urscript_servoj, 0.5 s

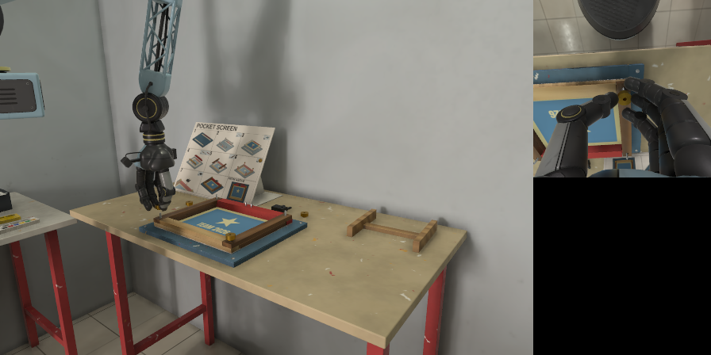R joints -8 54 13 136 47 -13 -135, 432 149 90, 0 2 -100, -25 97 2, 20, tips 0 -18 174, 30 12 176, 0 25 179, -30 11 176. Torso joints 780. Camera 168 -948 433, 48 84 -25, 86 -50 -2
servoj([-0.1387, 0.9367, 0.2304, 2.3694, 0.8214, -0.2278, -2.3603])
rq_move(222)
set_thumb([0.000, -0.018, 0.174])
set_index([0.030, 0.012, 0.176])
set_middle([0.000, 0.025, 0.179])
set_ring([-0.030, 0.011, 0.176])
set_torso([0.780])

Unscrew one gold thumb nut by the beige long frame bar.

servoj([-0.0512, 0.9515, 0.3479, 2.4460, 0.8640, -0.3485, -2.2509])
rq_move(246)
set_thumb([0.000, -0.015, 0.173])
set_middle([0.000, 0.017, 0.177])
set_ring([-0.030, 0.012, 0.176])
